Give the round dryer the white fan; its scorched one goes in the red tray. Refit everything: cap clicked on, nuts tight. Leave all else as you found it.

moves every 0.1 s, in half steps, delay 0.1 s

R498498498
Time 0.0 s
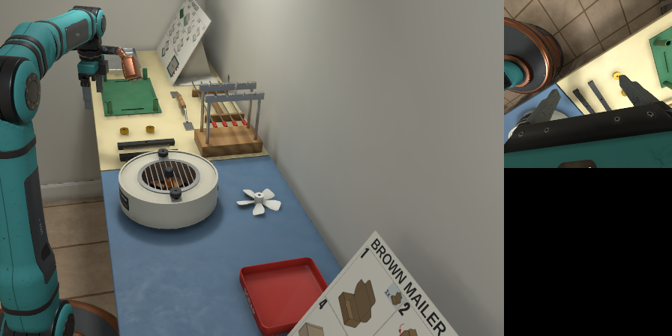C532 R391671601500600500502500600110

E507510
E524535
E548569
E569601
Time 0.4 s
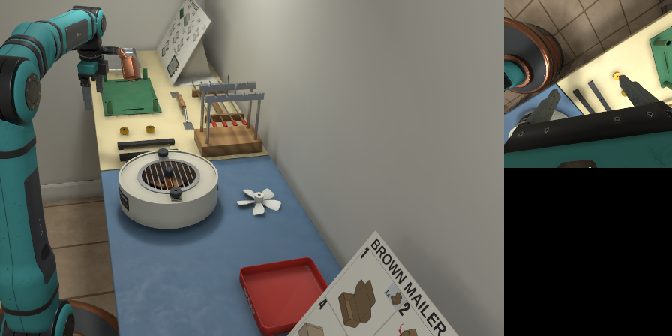C532 R391671601500600500502500600110

E582620
E582620
E569600
E545565
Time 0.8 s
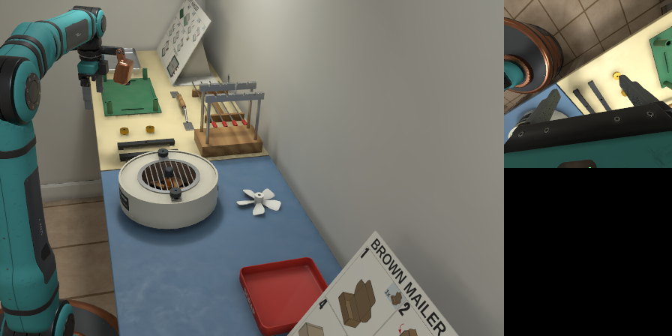C532 R391671601500600500502500600110

hold
hold
hold
hold
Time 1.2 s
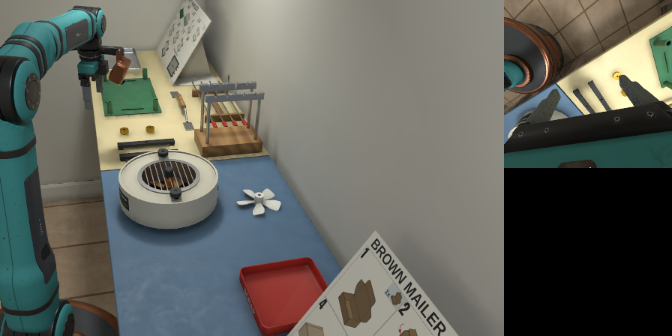C532 R391671601500600500502500600110

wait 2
R526498477500522500492
R555498453500546500482
R587496428500572500500
R600496415500586500490
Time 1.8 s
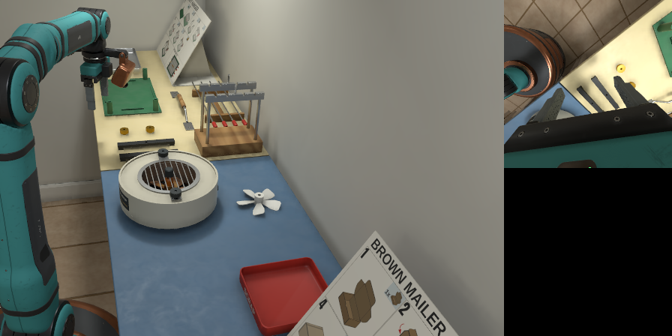C532 R398671595499600500523500597092

R608498409500592498500
R612498407499596498488
R613498407499600498500
R615500406499604498486
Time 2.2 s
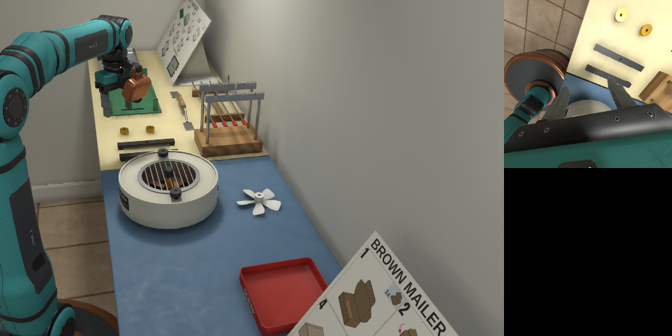C532 R417671580499600501570500571070

R614502408499614499500
R614506408498620499490
R610508410498616499500
R601514416499604497496
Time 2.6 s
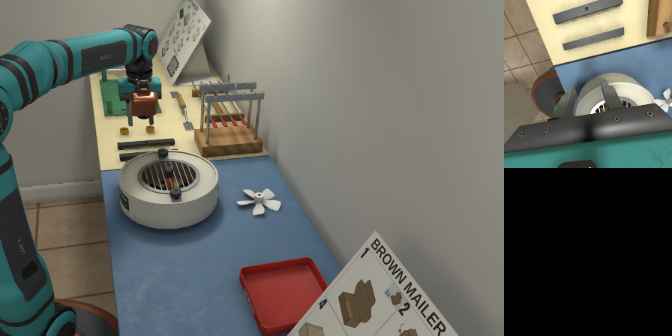C532 R436672566499600501599501513046

R586524428498582498500
R567534443498558498500
R542530466498534498500
R519518483
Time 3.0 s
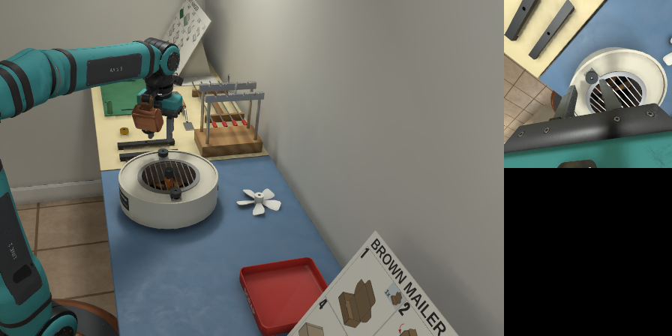C532 R449677555499600500596501473042

R505506495
hold
hold
hold
hold
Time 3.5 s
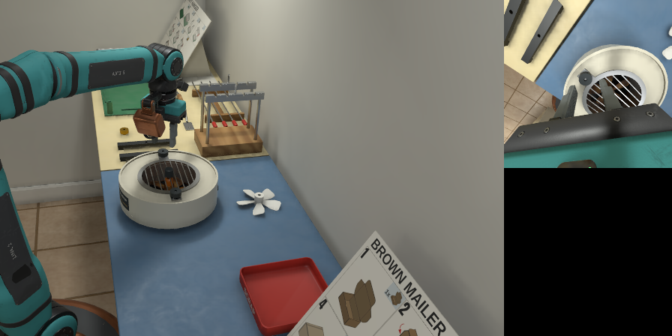C532 R449678555500600500596500471042

hold
R497496497
hold
R495496497
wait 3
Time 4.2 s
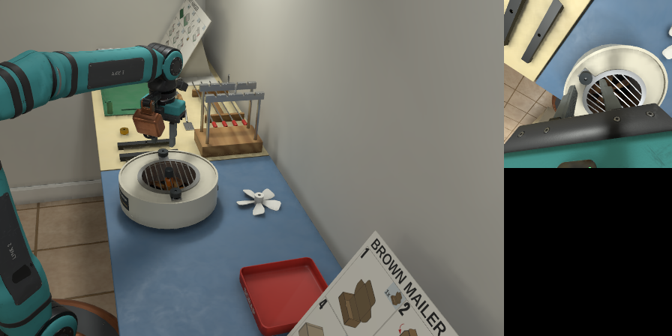C532 R449678555500600500596500471042

R495500504
R492506509502500499500
R492514509
R495524504
R498534501
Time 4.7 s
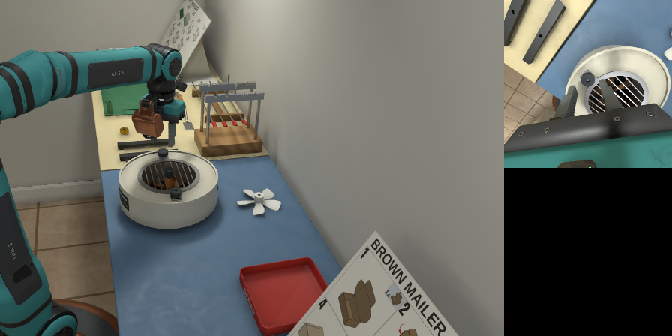C532 R448679556500600500596500471042

R499540498
R499532498
R499520498
R497508497
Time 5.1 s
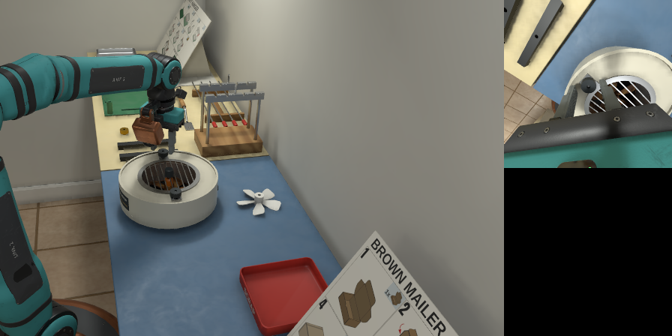C532 R448686556500600500596500471042

hold
hold
R498498499500500500475
hold
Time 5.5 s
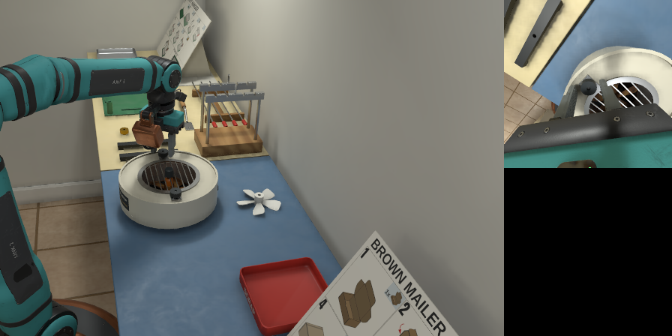C532 R448686556500600500596500471042

hold
hold
R498498499500492500500
R498498499500454500500
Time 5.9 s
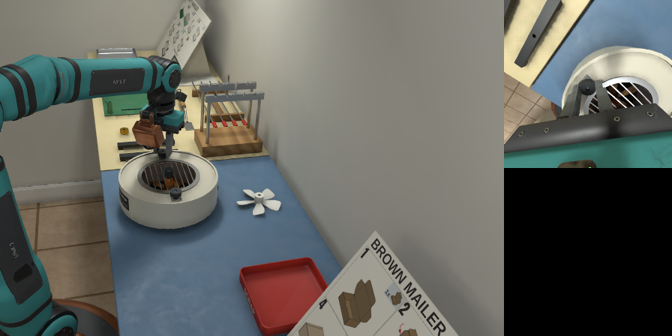C532 R448686556500600500596500471027

R498498499500410500500
R498498499500376500500
R498498500500360500500
R496498500500356500500
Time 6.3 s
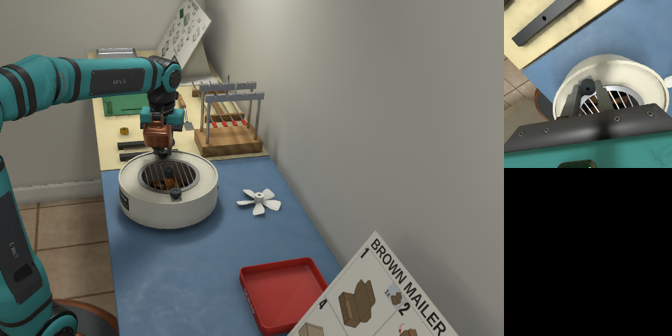C532 R448686556500600500598500520027

R496498499500356500500
R496498500500356500500
R496498499500356500500
R496498498500356500500
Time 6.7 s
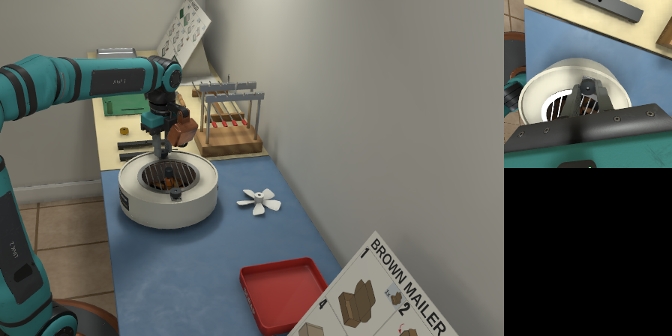C532 R449686556500600500551500586027

R495498498500356500500
R496498499500356500500
R496498498500356500500
R496498497500356500500
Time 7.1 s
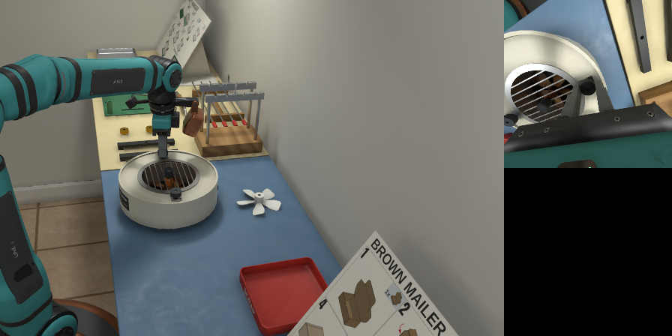C532 R449686556500600500471500596027

R496498498500356500500
R497498498500356500500
R497498497500356500500
R496498498500356500500
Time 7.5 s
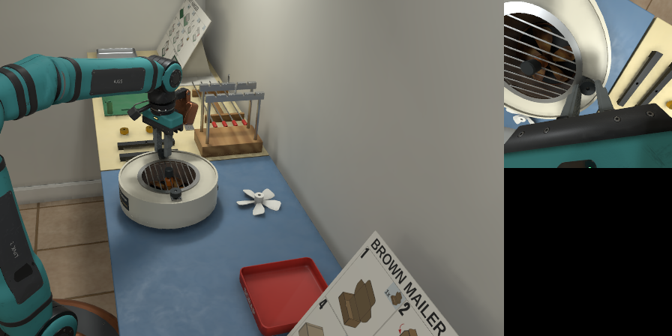C532 R448686556500600500410500544027

R497498497500356500500
R497498496500356498500
R496498496500356498500
R497498497501356498500
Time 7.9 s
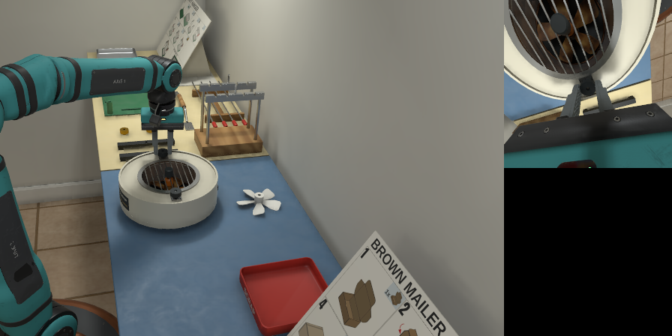C532 R448686556500600500407500463027

R497498496500356500500
R497498497500356500500
R498498497500356500500
R498498496500358500500
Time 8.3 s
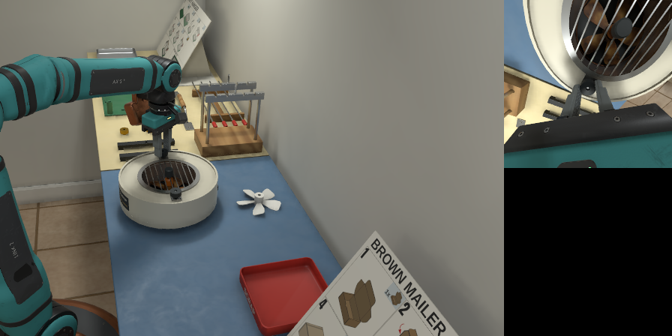C532 R448686556500600500465500406027

R500498498500358498500
R498498498500358498500
R498498498500372498510
R498498499500448500500
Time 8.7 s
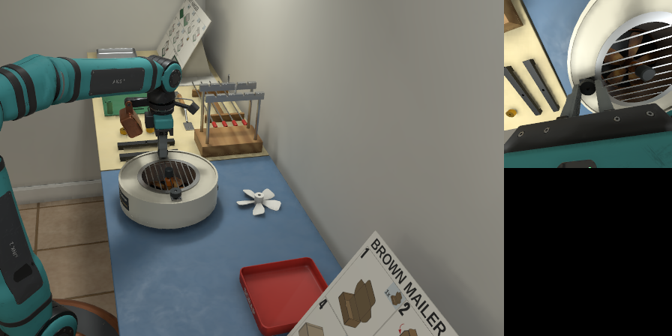C532 R448686556500600500545500411027

R498498499500538500500
R498498499500608500500
R498498499500636500500
R499498497500642500500
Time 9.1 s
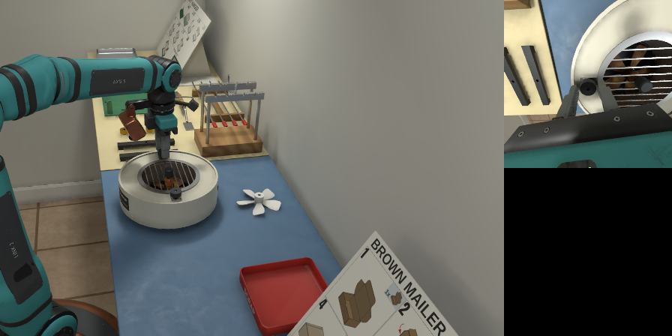C532 R448686556500600500529500404037

R498498498500642500500
R498496498500642500500
R498496498502642500500
R497498499502644499500
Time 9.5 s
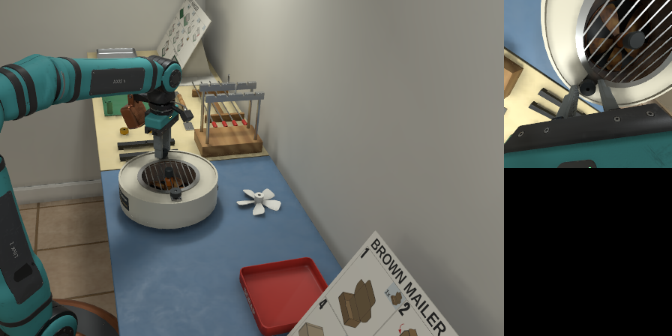C532 R448686556500600500449500414037

R498498497502644499500
R499498499500642500500
R499498497500642500500
R498498499502642501500
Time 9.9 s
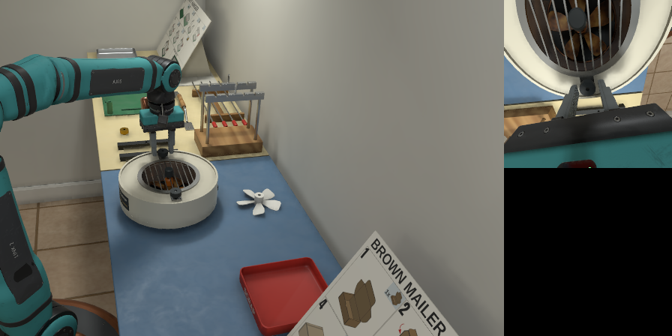C532 R448686556500600500402500479037

R498498498502642500500
R498496498502642500500
R497496499500642500500
R497498499500644500500
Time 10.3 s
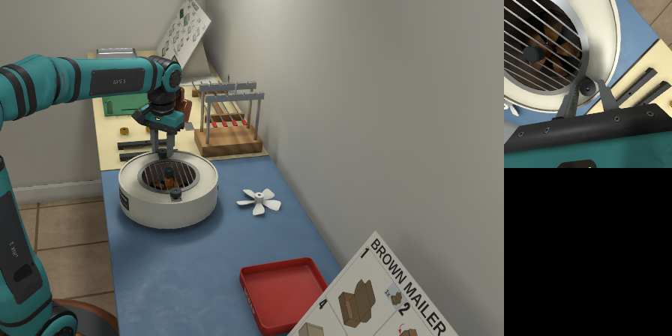C532 R448686556500600501419499558037

R499498498500644500500
R498498499500644500500
R499498497500642500500
R498498498500642500500
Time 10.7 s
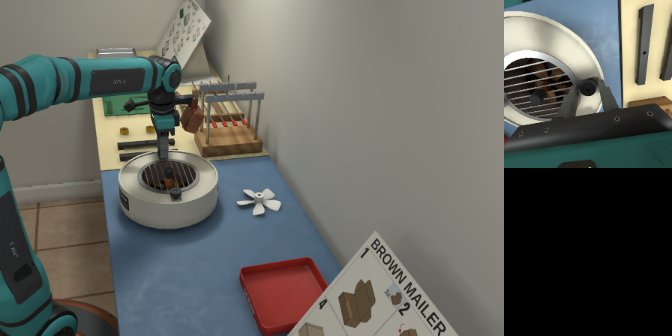C532 R448686556500600501488499599037

R498498498500642500500
R498496498500642500500
R497496499500642500500
R497498499500642500500
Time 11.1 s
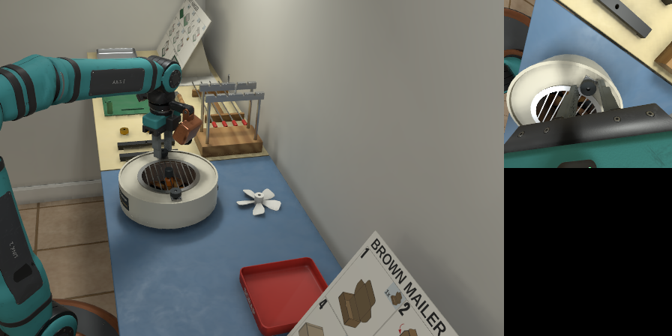C532 R448686556500600501565499576037

R499498499500642500500
R498498499500642500500
R499498497499636502500
R498498498500598502500
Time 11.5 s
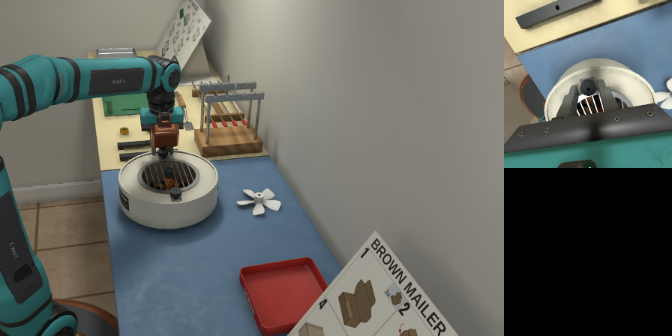C532 R448686556501600500600499504037

hold
R498498498500518500500
hold
hold
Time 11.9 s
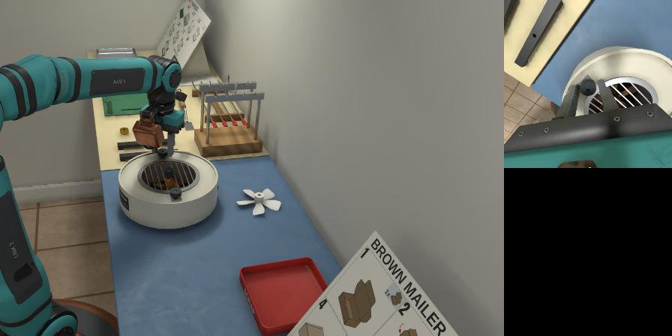C532 R448686556500600500596500471037

hold
R499496498500454500480
R499496498500408500500
R498496499500370500500
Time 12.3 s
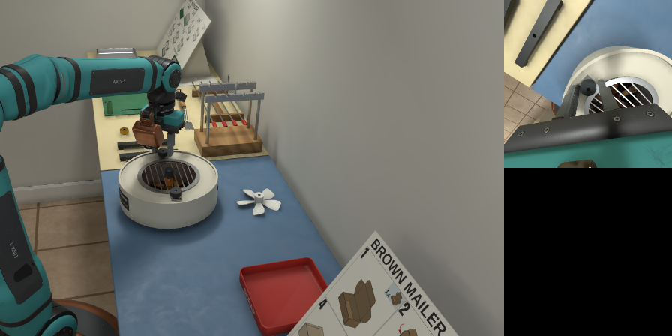C532 R448686556500600500598500482027

R498498498500360500500
R498498500500356500500
R496498499500356500500
R497496498500356500500
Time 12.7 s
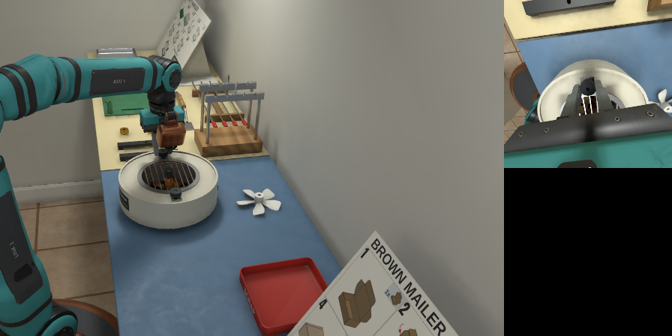C532 R448686556500600500581500559026

R497496497500358500500
R496498498500358500500
R497498499500358500500
R498498498500358500500
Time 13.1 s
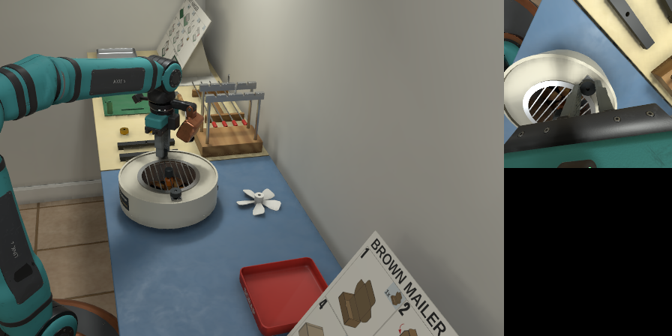C532 R448686556500600500512500599026

R496498498500358500500
R496496497500356500500
R497496497500356500500
R497498498500356500500
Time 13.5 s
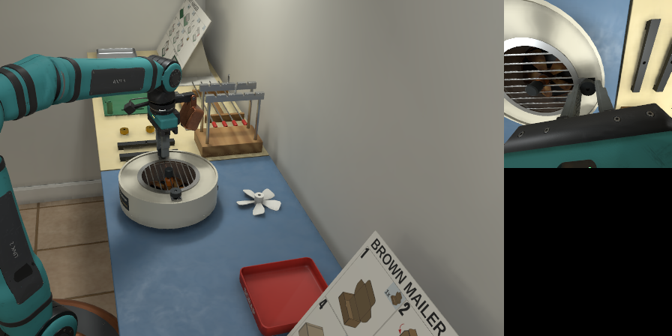C532 R448686556500600500435500576026

R497498497500358500500
R496498498500358500500
R497498497500358500500
R497496496500358500500
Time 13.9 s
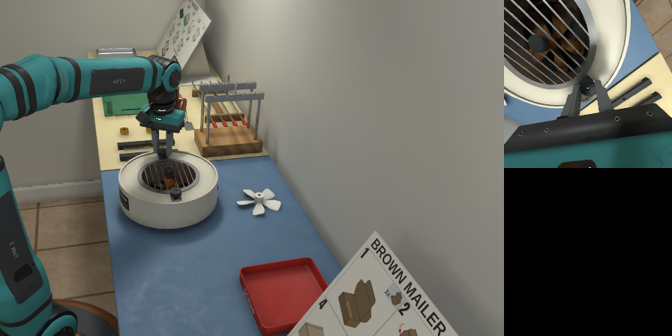C532 R448686556500600501400500503026

R498496498500358500500
R497498497500356500500
R497498496498356499500
R497498497498356499500
